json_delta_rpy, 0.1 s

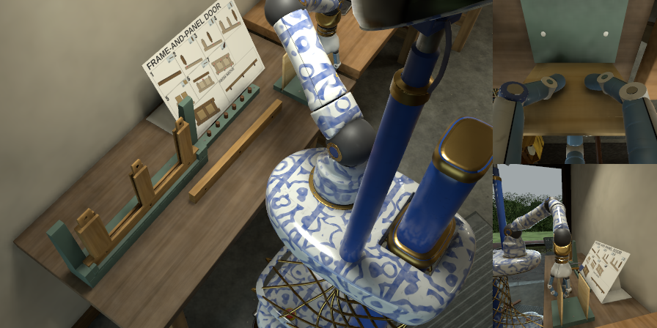R 381 -409 114, -5 0 -100, -45 -89 2, 27, tips 0 -21 147, 19 11 147, -18 11 147. Base. Camera -137 661 1242, 35 -45 -82, -79 -62 0

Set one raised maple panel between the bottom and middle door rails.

{"arm": {"position": {"x": -0.9, "y": 0.1, "z": -0.3}, "rotation": {"roll": 0.1, "pitch": -0.4, "yaw": 0.0}, "grip": 0.05, "thumb": {"thumb_x": 0.0, "thumb_y": 1.6, "thumb_z": 0.0}, "index": {"index_x": -1.4, "index_y": -0.4, "index_z": 0.0}, "middle": {"middle_x": 1.5, "middle_y": -0.9, "middle_z": 0.0}}}
